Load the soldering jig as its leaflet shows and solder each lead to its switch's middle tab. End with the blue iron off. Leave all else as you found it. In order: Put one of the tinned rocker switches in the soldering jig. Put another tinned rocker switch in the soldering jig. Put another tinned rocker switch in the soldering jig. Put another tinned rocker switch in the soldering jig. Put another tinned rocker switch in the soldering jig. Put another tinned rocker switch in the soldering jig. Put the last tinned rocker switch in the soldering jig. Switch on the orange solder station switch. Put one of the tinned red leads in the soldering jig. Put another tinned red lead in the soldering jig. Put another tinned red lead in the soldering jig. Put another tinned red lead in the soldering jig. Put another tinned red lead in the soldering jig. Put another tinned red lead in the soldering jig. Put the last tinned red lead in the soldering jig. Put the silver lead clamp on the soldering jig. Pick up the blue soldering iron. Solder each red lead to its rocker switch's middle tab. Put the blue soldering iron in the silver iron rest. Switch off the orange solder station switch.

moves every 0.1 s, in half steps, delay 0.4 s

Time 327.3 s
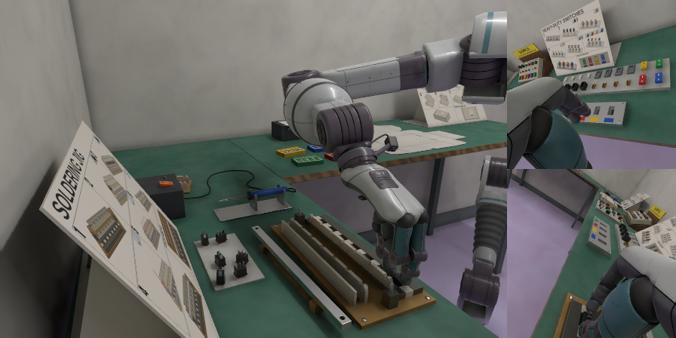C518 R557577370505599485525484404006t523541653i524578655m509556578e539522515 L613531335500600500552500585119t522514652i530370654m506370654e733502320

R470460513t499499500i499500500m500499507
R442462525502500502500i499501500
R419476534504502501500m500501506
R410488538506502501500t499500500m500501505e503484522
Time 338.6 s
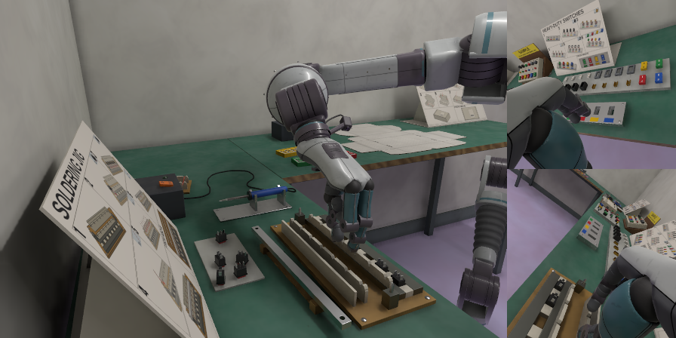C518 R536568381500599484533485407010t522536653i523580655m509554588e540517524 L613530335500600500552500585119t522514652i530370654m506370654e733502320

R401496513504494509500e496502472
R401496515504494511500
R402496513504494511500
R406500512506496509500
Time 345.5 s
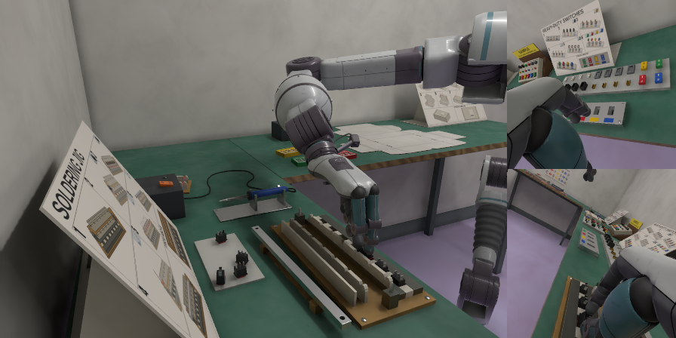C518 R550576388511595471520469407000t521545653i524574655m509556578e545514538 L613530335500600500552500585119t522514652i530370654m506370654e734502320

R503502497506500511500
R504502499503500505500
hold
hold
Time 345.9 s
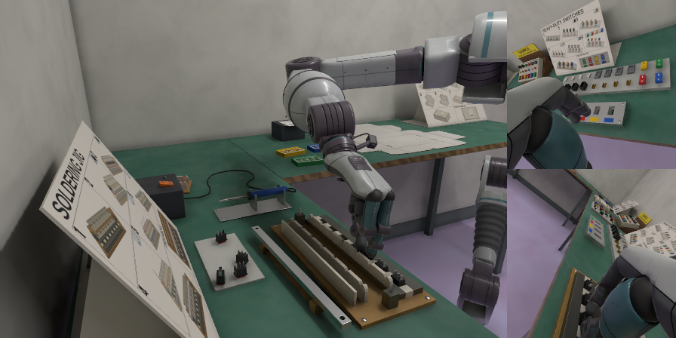C518 R551577388493597478524480405000t521545653i524574655m509556578e544513536 L613531335500600500552500585119t522514652i530370654m506370654e733502320

hold
Rt502508498i501491498
Rt500501500i500499500
Rt500499500i500501500
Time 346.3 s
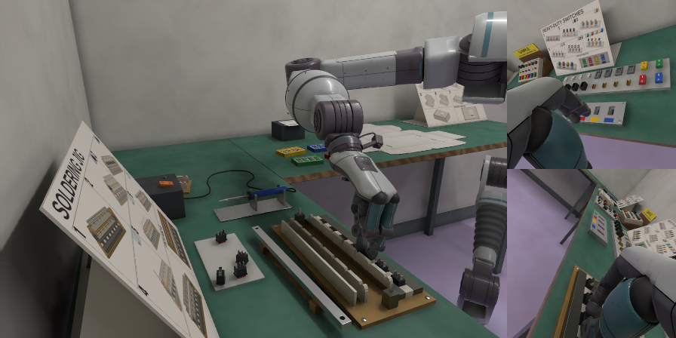C518 R551577388490598480525483405000t521545653i524574655m509556578e544514535 L613530335500600500552500585119t522514652i530370654m506370654e733502320

hold
Rt500499500
Rt500499500i500500499
Rt500495500i499504500
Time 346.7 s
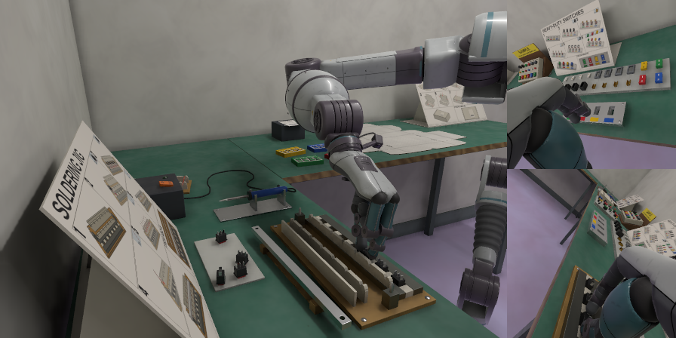C518 R551577388490598480525483405001t521544653i524575655m509556578e544514535 L613530335500600500552500585119t522514652i530370654m506370654e734502320

Rt500494500i499505500
Ri500504500
Rt500495500i501500500
R498492500t501496500i501498500
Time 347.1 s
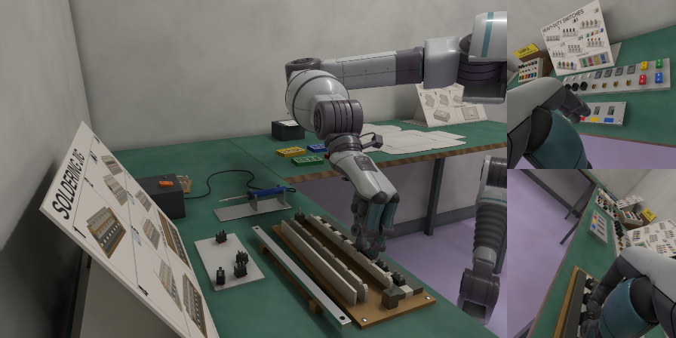C518 R551577388490598480525483405003t521543653i524577655m509556578e544514535 L613531335500600500552500585119t522514652i530370654m506370654e734502320

R496476499t501497500
R474462495502502500500i500499500m500499504
R441460490505506497500i499500500m500498508
R413468486507510494500t500500501m500499510e491492477
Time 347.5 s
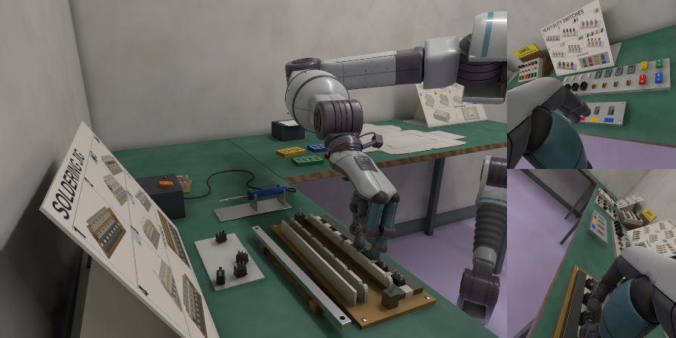C518 R551577388490598480525483405010t521538652i524581655m509556578e544514535 L613531335500600500552500585119t522514652i530370654m506370654e734502320

R396482483507512494500m499499509e491502469
R388492483507512496500m499500506e490508463
R388500483509512496500
R388498483509512496500m500501502
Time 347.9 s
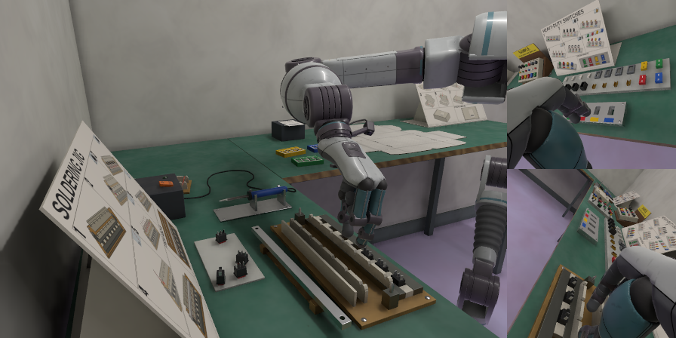C518 R543569387491598483522485404010t521536653i524579655m509554584e543513534 L614530335500600500552500585119t522514652i530370654m506370654e733502320

R388494481509512496500
R388496483507512496500
R388496483507512496500m500500501
R392500482509512496500e490504426
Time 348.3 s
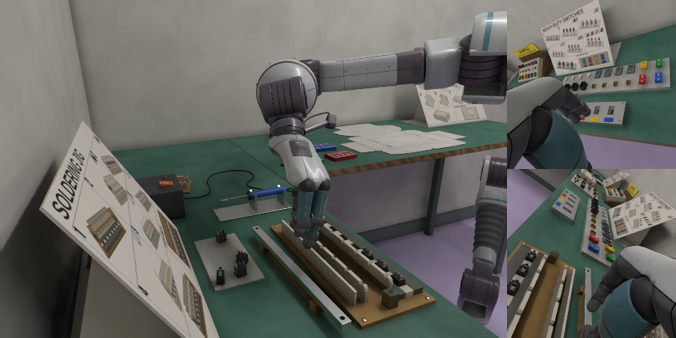C518 R519568383494599489513490401010t521536653i523579655m508554591e541514526 L613531335500600500552500585119t522514652i530370654m506370654e733502320

R396500483510512498500
R417508487506510499500
R451520492504506501500
R479522496
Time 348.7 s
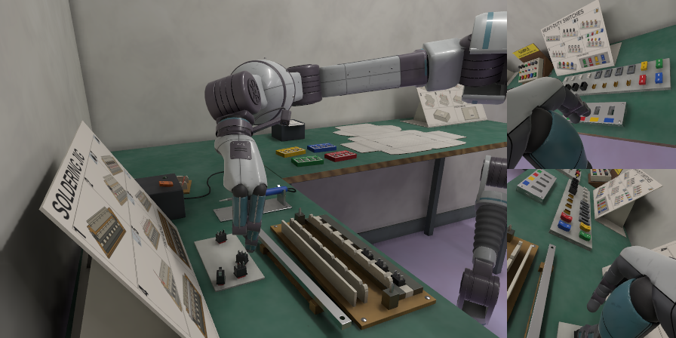C518 R493567380499600496503496400010t521536653i523579655m508554593e538518509 L613530335500600500552500585119t522514652i530370654m506370654e733502320

R494512499500502502500
hold
hold
R511508496
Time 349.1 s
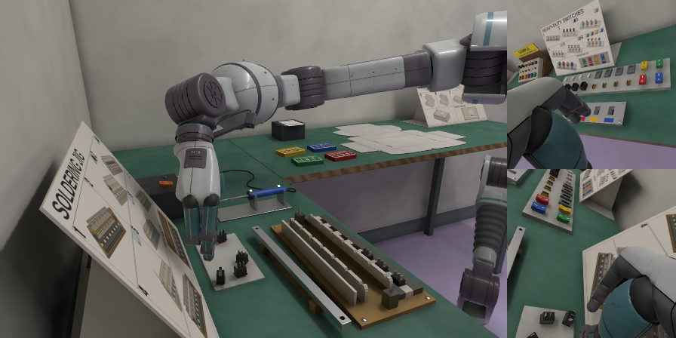C518 R481569378501600500499500400010t521536653i523579655m508554593e537519500 L613531335500600500552500585119t522514652i530370654m506370654e733502320

R522516489
R524526489500500502500
R520530490
R513530493
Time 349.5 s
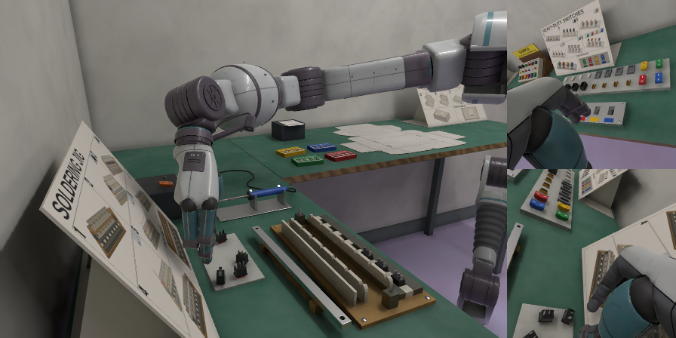C518 R481570378500600500498500400010t521536653i523579655m508554593e537519499 L613530335500600500552500585119t522514652i530370654m506370654e734502320

R503526497
R500516500
hold
hold
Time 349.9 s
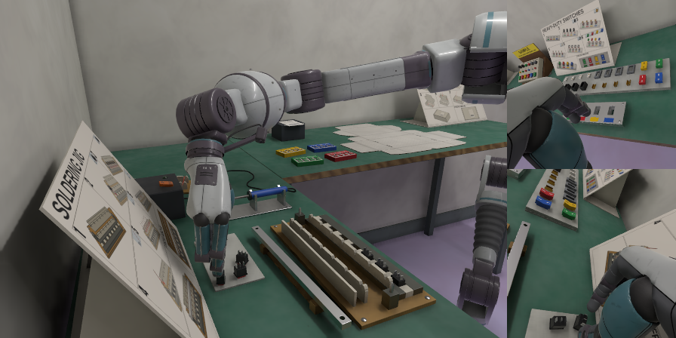C518 R486575376499600500498500400010t521536653i523579655m508554593e538521500 L613531335500600500552500585119t522514652i530370654m506370654e734502320

hold
Rt500503500i500499500
Rt500506500i500495500
hold
Rt500506500i501495500
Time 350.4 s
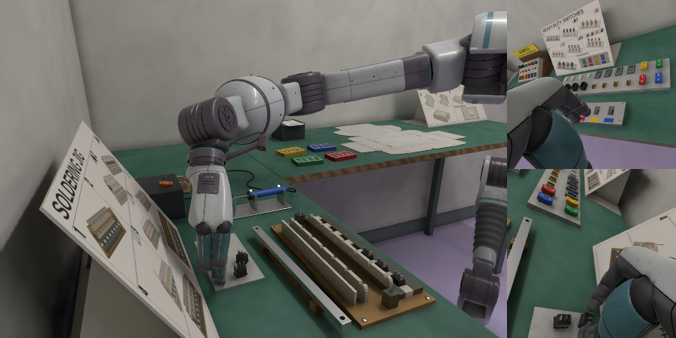C518 R486578376499600500498500400010t521536653i523579655m508554593e538522500 L613530335500600500552500585119t522514652i530370654m506370654e734502320

Rt500505500
Rt501506498i501494498m500500499
Rt501512496i502488496m500500496
Rt502517494i503482494
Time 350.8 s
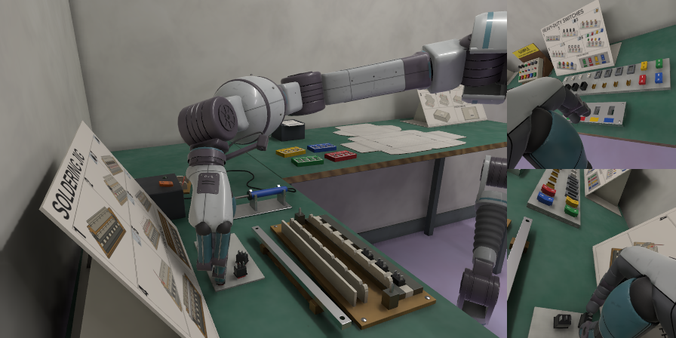C518 R486578376500600500498500400004t521541654i524576655m508554593e538522500 L613531335500600500552500585119t522514652i530370654m506370654e734502320

R500498500m500500496
R500484500t502517494m500500496
R502466500m500500496
R511450504m500500496e496476509
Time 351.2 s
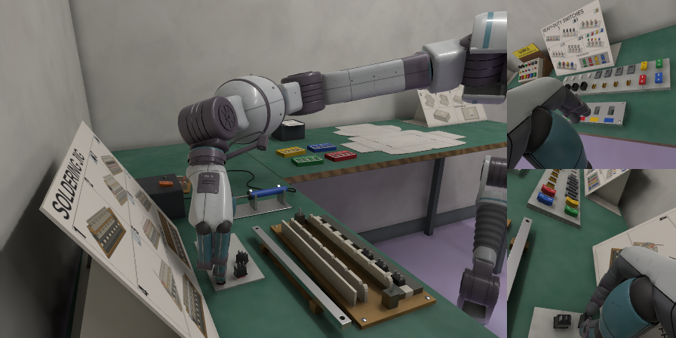C518 R486578376499600500498500400000t521543653i524574655m508554591e538522500 L613531335500600500552500585119t522514652i530370654m506370654e734502320

R526444509500496500500
R555454519498492500500t503516495i502483494m500500496
R582474528498488498500
R595488533498486498500m500500496
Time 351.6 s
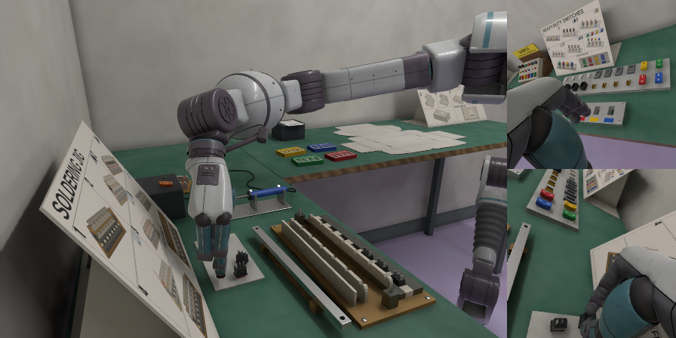C518 R487572376500600500498500400000t521544653i525573655m508555585e537520501 L613531335500600500552500585119t522514652i530370654m506370654e734502320

R599496534498486498500
R601502534500486498500m500501498
R601502534499486496500e510486555
R601500532499486496500e509480551
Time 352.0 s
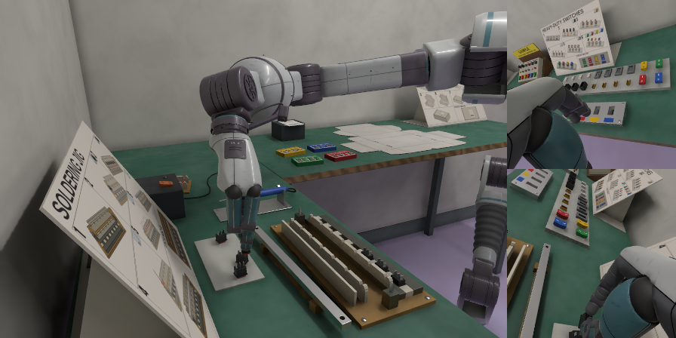C518 R499565380499600499504499400000t521544653i524573655m509555581e538517509 L613531335500600500552500585119t522514652i530370654m506370654e734502320

R601502534497486497500
R601502534497486497500
R597502533499486496500
R581512526500488498500
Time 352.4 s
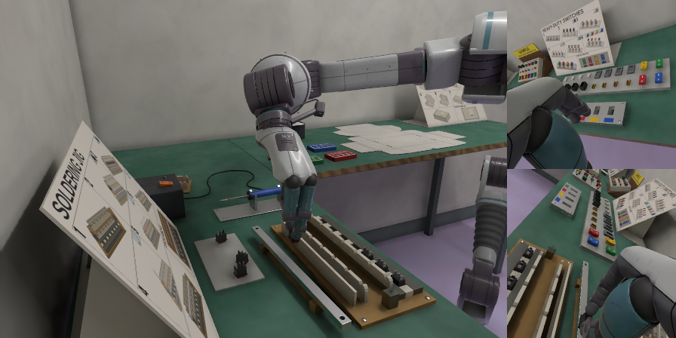C518 R521565387499600497514498401000t521544653i524573655m509556579e540515522 L613530335500600500552500585119t522514652i530370654m506370654e734502320

R563526519500490498500
R535534511
R513534503
R502522500
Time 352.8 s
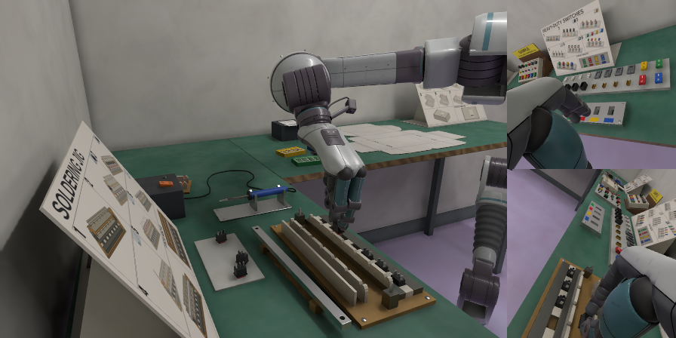C518 R542565393500600496524496403000t521544653i524573655m509556579e542512532 L613530335500600500552500585119t522514652i530370654m506370654e733502320

hold
hold
hold
R499506504491500494500
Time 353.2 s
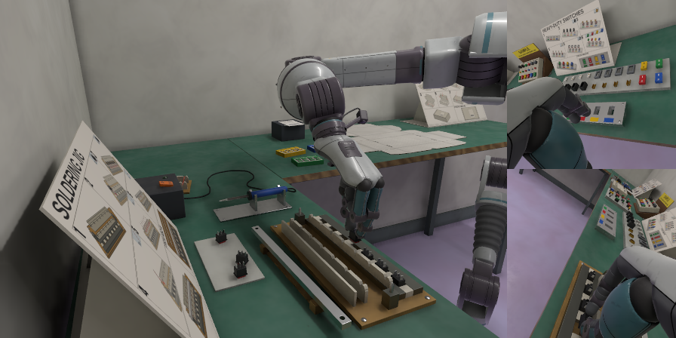C518 R548572395500600496527496404000t521544653i524573655m509556579e543512534 L613531335500600500552500585119t522514652i530370654m506370654e733502320

R495514507481500490500
R494514509481502486500
R493510508486502483500
R492508502495500475500
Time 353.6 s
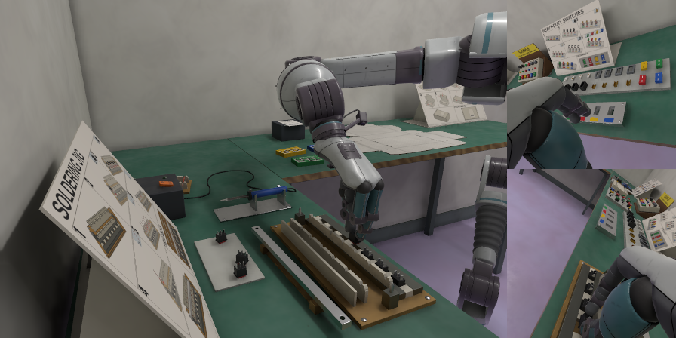C518 R548572395501600495527495404000t521544653i524573655m509556579e543512534 L613530335500600500552500585119t522514652i530370654m506370654e733502320

R491506498500498469500
R489504494501498467500
R487506497500498469500
R490504502493500479500
